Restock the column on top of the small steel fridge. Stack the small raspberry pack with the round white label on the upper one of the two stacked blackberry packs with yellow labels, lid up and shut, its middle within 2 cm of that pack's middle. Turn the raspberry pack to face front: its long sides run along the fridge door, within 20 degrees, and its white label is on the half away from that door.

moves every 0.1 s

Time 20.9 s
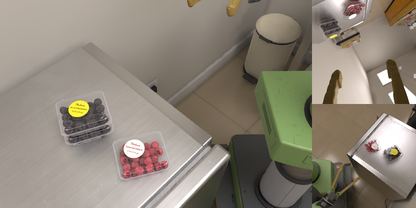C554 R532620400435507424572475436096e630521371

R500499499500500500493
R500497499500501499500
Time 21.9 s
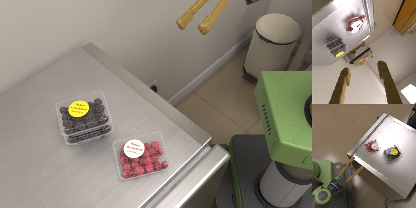C554 R520625386438536431555458428060e645522357

R474523466509503484500
R473524466510503486500
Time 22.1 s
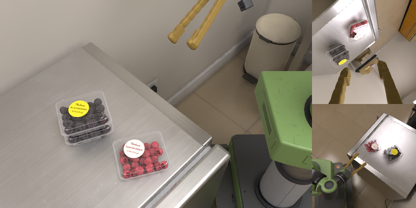C554 R515630379441547434549457425060e649523357

R474525467511503489500
R474525467512503491500
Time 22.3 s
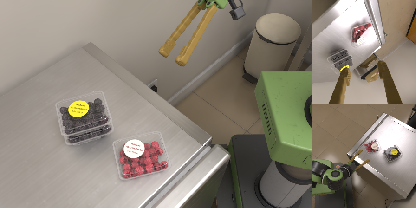C554 R509635372444557440545459420060e650523360

R474525467512504494500
R474525466512504496500
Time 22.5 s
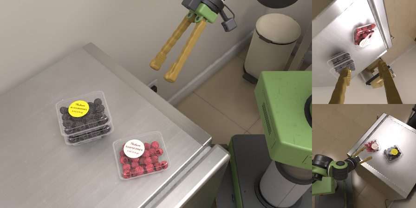C554 R505639367445562445542463417060e649522363

R473526465513503498500
R470527465513503500500
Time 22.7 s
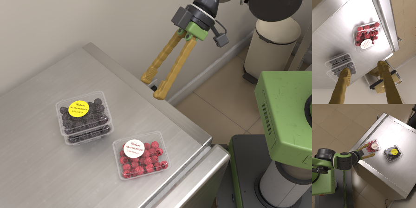C554 R498645359445569454539472412060e645522366

R469529463512504504500
R469529462512504507500
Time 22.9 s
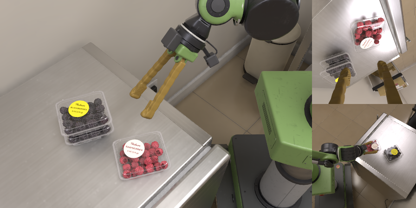C554 R492651351441571462537482409060e638521369

R470529463511503509500
R471527464509503510500
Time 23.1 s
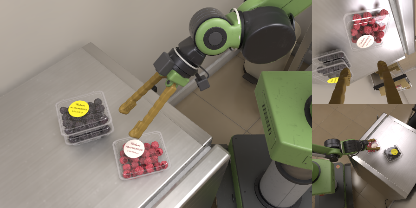C554 R485657344435569468536491407060e628521369

R475523470506502510500
R482517477504501507500
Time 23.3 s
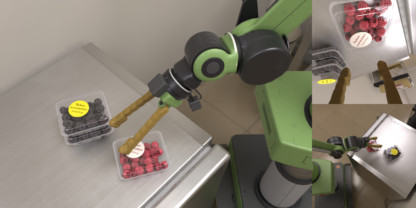C554 R480661338430566472535498406060e617522367

R490510486502501504500
R496504494501501502500
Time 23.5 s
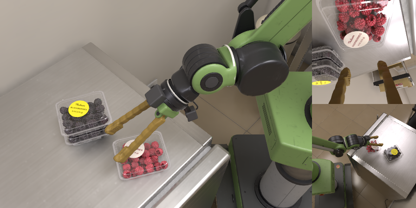C554 R478663336428564474534500406060e611523366

hold
hold
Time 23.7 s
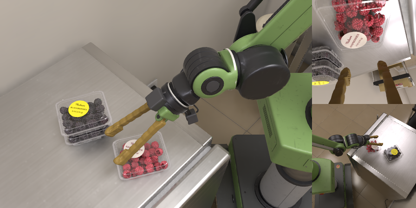C554 R478664334428564474534501406060e611523366

hold
hold
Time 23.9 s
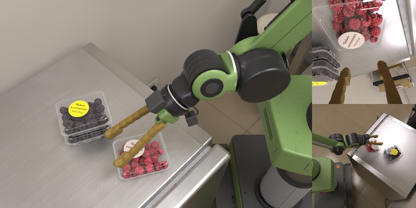C554 R478664333428564474534501406060e611523366

R493507508
R487515510
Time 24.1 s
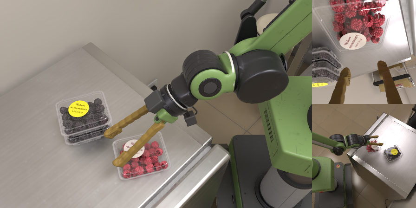C554 R477666335428564474534500406060e609523366

R481524500
R483526493500500499500
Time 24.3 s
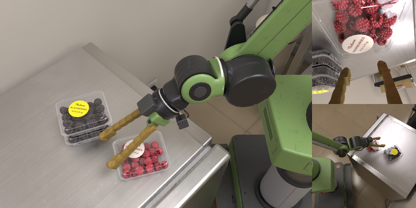C554 R474669335428564474534500406060e600525365

R492523494
R503518498
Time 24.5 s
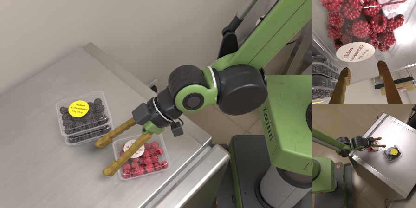C554 R472676333428564474534500406060e592527364

R511509501500496500500
R513503503500491500500
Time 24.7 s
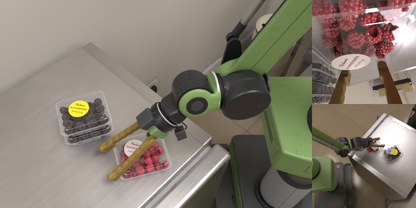C554 R473677332428564473536500407060e590528364

R517500506499486499500
R521500501500483499500
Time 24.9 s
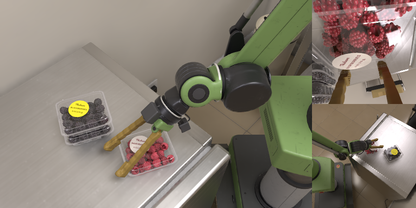C554 R478677333433564464547499412060e591528366

R524500503500482500500
R527500507500482500500
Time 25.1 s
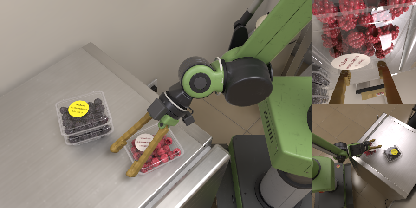C554 R483677333438564455558500418060e592527368

R527500514500484500500
R527500516500486500500
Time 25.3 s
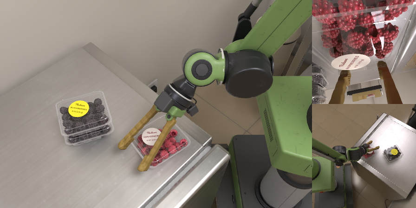C554 R489677336443564449567500426060e593527370

R526500520500490500500
R522500524500494500500
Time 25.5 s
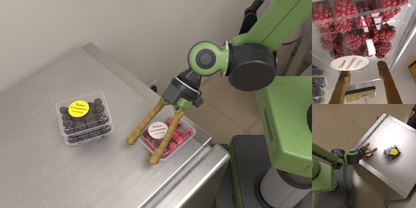C554 R494677340446564445571500430060e594527373

R521500525500497499500
R519500526
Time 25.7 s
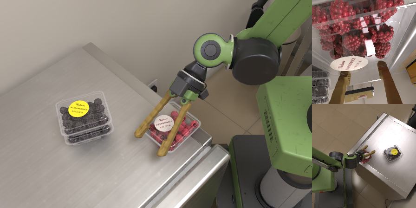C554 R498677344447564444572500431060e596526375

R516500524
R512499519501499500500
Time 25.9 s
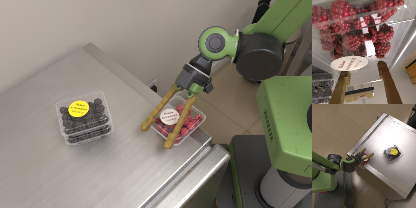C554 R502677349448564444573499431060e598526377

R506493511501498503500
R501485504501496506500
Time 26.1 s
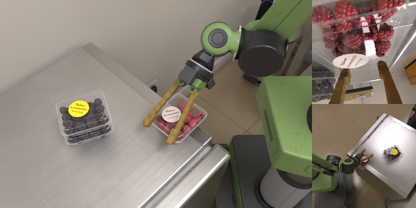C554 R503675351447563443574502433060e600525377

R499477501502493510500
R499473501502491513500
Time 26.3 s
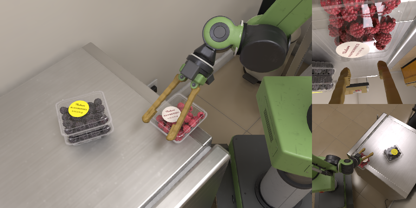C554 R503670351445560441577509437060e604524376

R503475505503491515500
R506480509504490515500
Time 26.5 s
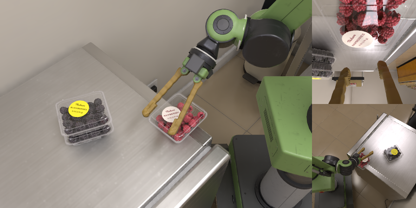C554 R504665352443555439580519443060e609523376

R509483512504490516500
R509486513504490516500
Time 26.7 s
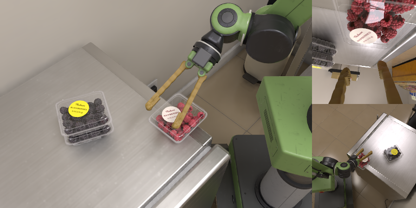C554 R505662354442552437581527449060e612523376

R510487514504490516500
R511487514504490515503
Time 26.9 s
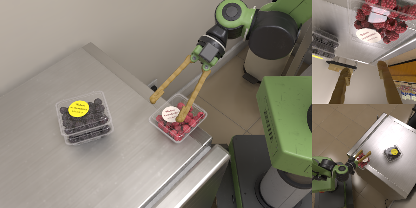C554 R508659357441546434581541457060e612523377

R511488515504491515500
R513489515504491516500
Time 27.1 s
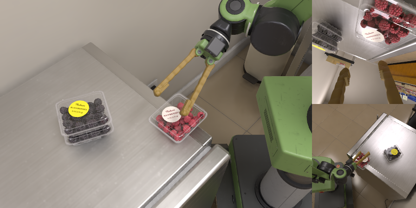C554 R511656360441542431578551464063e613523378

R512490515504491516500
R512490516505492516500
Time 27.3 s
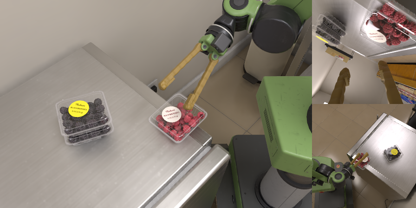C554 R513654363440537429573562471063e612523380

R512489516505492516500
R513489515505492516500
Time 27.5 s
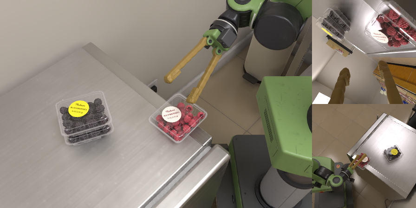C554 R516652366440533427567571478063e612523382

R512490516504493516500
R513490515504493517500
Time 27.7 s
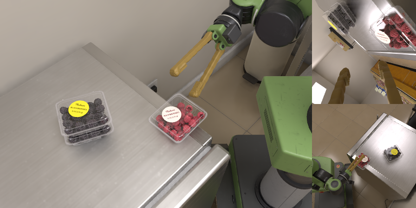C554 R519650369440528425559579483063e611523384

R512489516504493517500
R512489516505494517500
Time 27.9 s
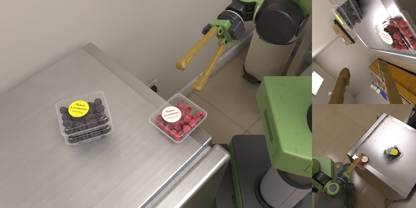C554 R521648371441525423551585487063e610524386

R513489516505494517500
R513489515504494517500
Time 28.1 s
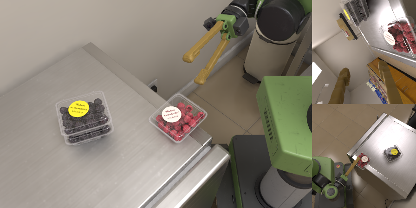C554 R525645375441519421538592494063e610524388

R512489515504495517500
R513489515504495518500
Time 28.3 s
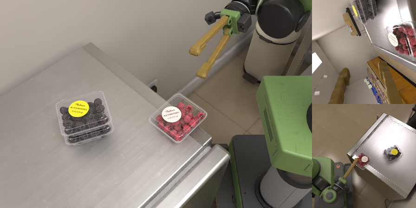C554 R527643379442514420526597498063e610525391

R513489514504496517500
R511490512503496516503
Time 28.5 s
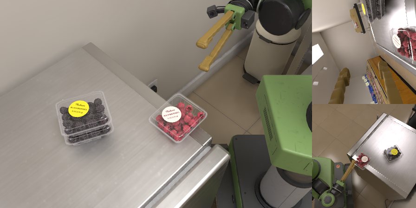C554 R529641381442510419517599501063e609525393

R509492507503497512500
R506495503502498509500
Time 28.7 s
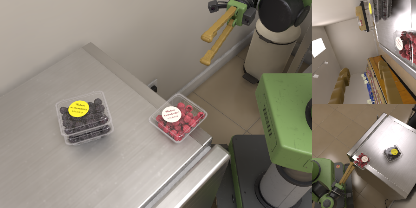C554 R532639386443506418506600503064e609525394

hold
hold
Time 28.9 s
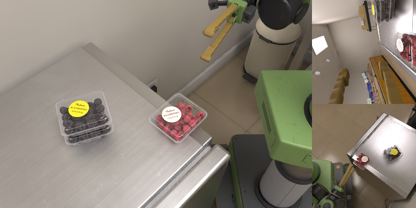C554 R532639387444504417503600503066e610525393

hold
R500499497
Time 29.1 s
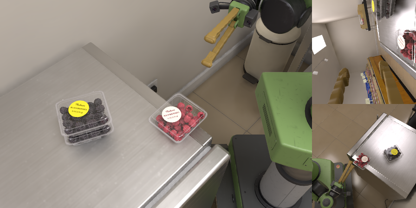C554 R532639383444505417503600504066e610525392

hold
hold
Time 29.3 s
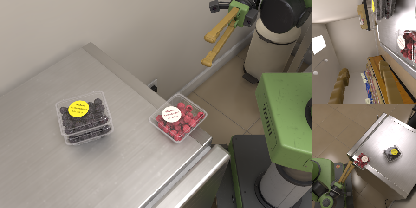C554 R532639384444505417503600504066e610525393

R500500503500500500500
R500500499
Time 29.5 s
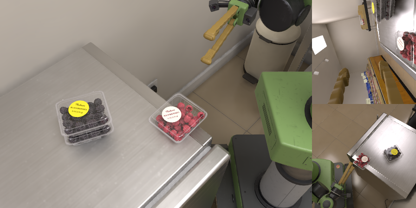C554 R532639386444504417503600503066e610525393

hold
hold
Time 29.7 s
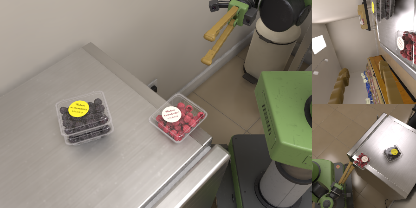C554 R532639384444505417503600504066e610525392

R500502497e496506509
R499508501e495512510
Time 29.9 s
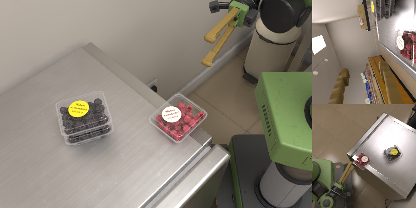C554 R532640384444505417503600504066e611525392

R499515500e495518510
R500520497e493522512
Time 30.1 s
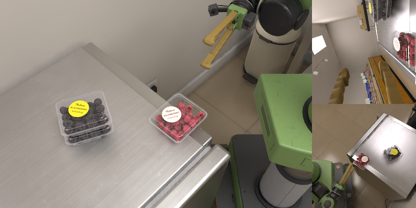C554 R532642385444505417503600504066e610528392

R500525496e490526516
R499526500e490527516
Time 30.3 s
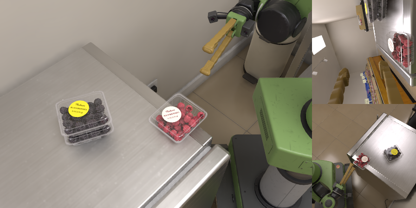C554 R532649384444505418503600504066e609533393

R499522499e494525512
R500521498e496524510
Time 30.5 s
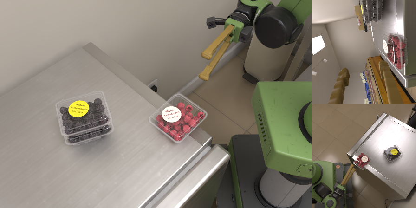C554 R532654384444505417503600504066e608538394

R500519498e497523508
R499520499e496523509
